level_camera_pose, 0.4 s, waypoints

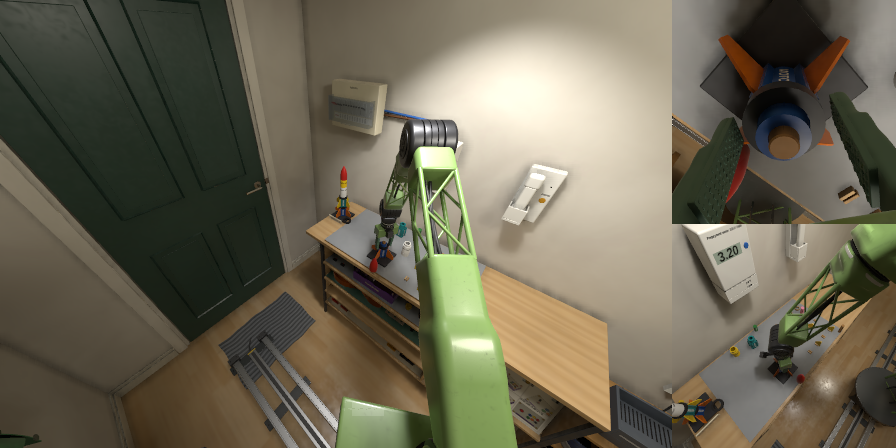R 252 839 853, 0 100 0, 95 0 31, 66. Base. Camera 931, 0 63 78, 100 0 0
R563710463500600500595500531066 B500500500

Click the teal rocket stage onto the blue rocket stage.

R564697464500600501595500530069
